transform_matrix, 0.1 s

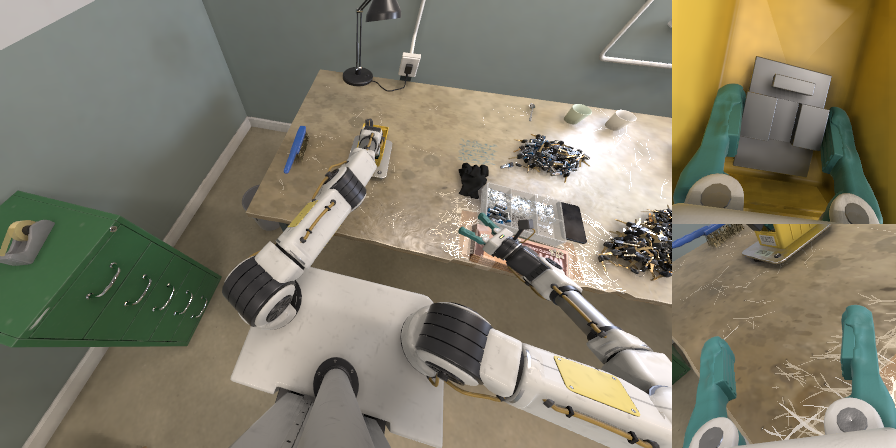R 411 -301 131, 66 73 -19, 74 -67 -1, 72. L 718 51 42, 53 0 -85, 0 -100 0, 50. Camera 6 14 715, 46 12 -88, 24 -97 0
right matrix: 0.134 0.739 0.660 0.411 0.134 -0.673 0.727 -0.301 0.982 -0.009 -0.190 0.131; gripper: 0.072
left matrix: 0.847 0.002 0.531 0.718 0.002 -1.000 0.001 0.051 0.531 0.000 -0.847 0.042; gripper: 0.050

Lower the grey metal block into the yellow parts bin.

right matrix: 0.133 0.739 0.660 0.412 0.135 -0.673 0.727 -0.302 0.982 -0.008 -0.190 0.131
left matrix: 0.847 0.003 0.532 0.718 0.001 -1.000 0.003 0.051 0.532 -0.002 -0.847 0.042; gripper: 0.065
